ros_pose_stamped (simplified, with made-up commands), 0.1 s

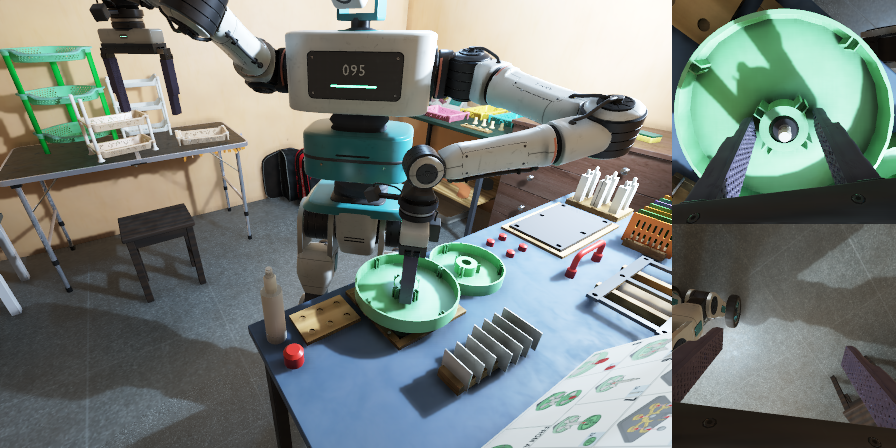R 183 -487 341, 0 0 -100, 0 -100 0, 128. L 361 156 50, 0 0 -100, -100 2 0, 62. Base. Camera 927 127 517, -85 -18 -50, -21 98 0
right_pose: {position: {x: 0.1827, y: -0.4871, z: 0.3413}, orientation: {x: 1.000, y: 0.001, z: 0.000, w: 0.001}}
right_gripper: {position: 0.1280}
left_pose: {position: {x: 0.3613, y: 0.1556, z: 0.0501}, orientation: {x: -0.699, y: 0.715, z: -0.002, w: 0.000}}
left_gripper: {position: 0.0620}
base: {forward: 0.0000, left: 0.0000, turn_left: 0.000}

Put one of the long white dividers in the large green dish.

left_pose: {position: {x: 0.3613, y: 0.1556, z: 0.0601}, orientation: {x: -0.699, y: 0.715, z: -0.002, w: 0.000}}
